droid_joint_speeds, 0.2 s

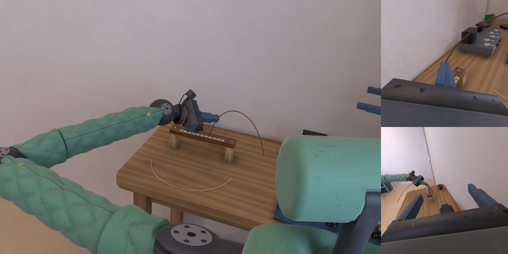R joints 71 43 -50 101 -61 39 -41, 843 -73 312, 27 96 -7, 96 -26 12, 110. L joints 73 81 -72 113 -50 22 112, 775 392 157, 66 -71 -25, -74 -54 -40, 0. Torso joints 469. Camera -387 105 780, 83 27 -49, 34 -94 7

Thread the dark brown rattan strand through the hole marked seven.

[0.00, 0.00, 0.00, 0.00, 0.00, 0.00, 0.00, 0.00, -0.03, 0.00, 0.00, 0.00, 0.03, -0.02, -0.05, 1.00, 0.000]
